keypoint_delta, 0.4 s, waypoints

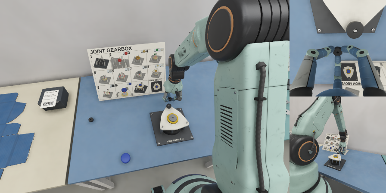R 141 630 461, 0 100 0, -94 0 34, 21, tips 0 -19 147, 16 9 146, -16 9 147. Base. Camera 700, 0 80 60, 100 0 0

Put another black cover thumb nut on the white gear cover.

R538449453488500516514500481t500505498i493496497m507496497 B500500500
